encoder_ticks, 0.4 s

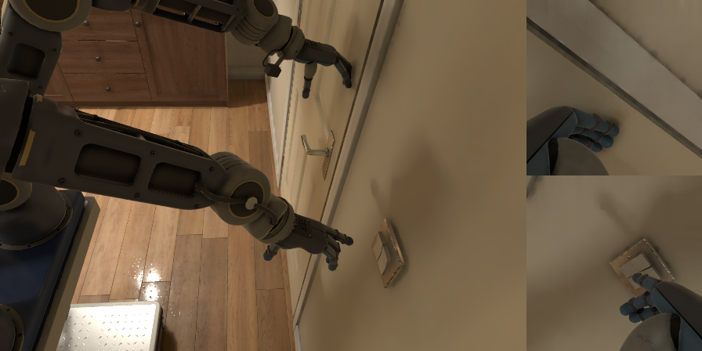R joints 1 22 13 104 -31 21 36, 745 -48 1146, 0 0 -100, 100 0 0, 81, tips 13 -11 103, 22 121 81, 3 90 105, -11 90 102. L joints 19 28 -2 85 60 21 -69, 844 302 1235, 35 0 -94, -94 0 -35, 76, tips 13 10 103, 18 -80 106, 4 -77 107, -10 -82 104. Torso joints 626. Camera 649 -335 1656, 7 67 -74, 100 -6 4
2059,2293,2198,3234,1691,2285,2457,81,13,-11,103,22,121,81,3,90,105,-11,90,102,2262,2369,2022,3016,2731,2285,1261,76,13,10,103,18,-80,106,4,-77,107,-10,-82,104,626

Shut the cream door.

2060,2296,2199,3230,1692,2286,2454,81,13,-10,103,22,121,81,3,90,105,-11,90,102,2247,2387,2006,2992,2711,2296,1289,81,13,10,103,17,-93,103,3,-98,103,-11,-94,101,626
